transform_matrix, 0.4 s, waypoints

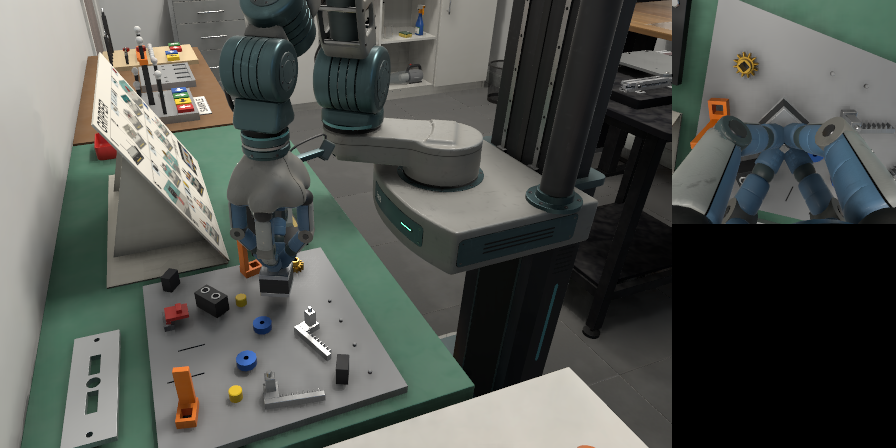R 415 151 938, 0 0 -100, 44 90 0, 2, tips 0 -10 157, 10 0 158, 0 11 157, -11 0 157. Base. Camera 545 741 1359, -30 -80 -53, -93 36 -1
matrix: -0.900 0.435 0.002 0.415 0.435 0.900 0.003 0.151 0.000 0.004 -1.000 0.938; gripper: 0.002; thumb: 0.000 -0.010 0.157; index: 0.010 0.000 0.158; middle: 0.000 0.011 0.157; ring: -0.011 0.000 0.157
base: 0.000 0.000 0.000

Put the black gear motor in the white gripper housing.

matrix: -0.920 0.391 0.004 0.406 0.391 0.920 0.005 0.096 -0.001 0.006 -1.000 1.012; gripper: 0.000; thumb: 0.000 0.014 0.140; index: -0.027 0.000 0.127; middle: 0.000 -0.025 0.128; ring: 0.024 0.000 0.129
